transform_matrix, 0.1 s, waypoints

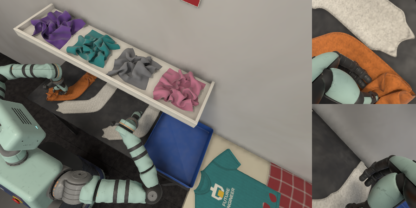R 524 -280 901, 8 0 -100, 100 0 8, 43, tips 13 12 104, 18 67 105, 3 68 105. L 467 239 833, -36 59 -73, -38 62 69, 17, tips 13 -24 105, 18 -54 105, 4 -54 105. Base. Camera 230 -444 1776, 45 12 -89, 46 -88 12
right matrix: 0.001 0.997 0.083 0.524 1.000 -0.001 0.004 -0.280 0.004 0.083 -0.997 0.901; gripper: 0.043; thumb: 0.013 0.012 0.104; index: 0.018 0.067 0.105; middle: 0.003 0.068 0.105
left matrix: -0.855 -0.378 -0.355 0.467 -0.518 0.621 0.588 0.239 -0.001 0.687 -0.727 0.833; gripper: 0.017; thumb: 0.013 -0.024 0.105; index: 0.018 -0.054 0.105; middle: 0.004 -0.054 0.105
base: 0.000 0.000 0.000

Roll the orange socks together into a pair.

right matrix: 0.001 0.997 0.083 0.524 1.000 -0.001 0.004 -0.280 0.004 0.083 -0.997 0.902; index: 0.018 0.068 0.105
left matrix: -0.855 -0.418 -0.307 0.471 -0.518 0.685 0.512 0.233 -0.004 0.597 -0.802 0.845; gripper: 0.021; thumb: 0.013 -0.022 0.105; index: 0.018 -0.055 0.105; middle: 0.003 -0.056 0.105
